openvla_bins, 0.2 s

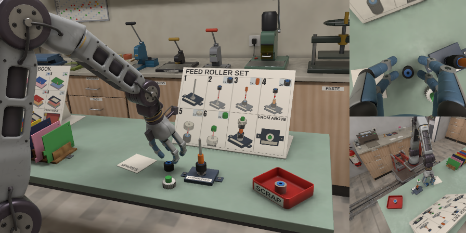R -11 121 1093, 32 76 56, 71 20 -68, 43, tips 19 -30 146, 18 30 146, -18 29 147, -18 -29 146. Camera 552, -8 -93 -35

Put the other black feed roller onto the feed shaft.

128 137 131 128 128 128 88 128 128 128 128 128 128 128 128 128 128 128 128
